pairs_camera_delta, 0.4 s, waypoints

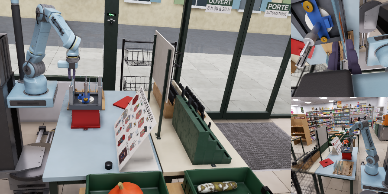R -411 -117 1435, -9 91 41, -98 -1 -19, 12. Base. Camera 1625, 9 -90 -42

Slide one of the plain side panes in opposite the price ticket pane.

position x=+19 y=-45 z=+52 rotation rx=+0.2 ry=+0.6 rz=-0.6 | base forward=+0 left=+0 turn_left=+0.0
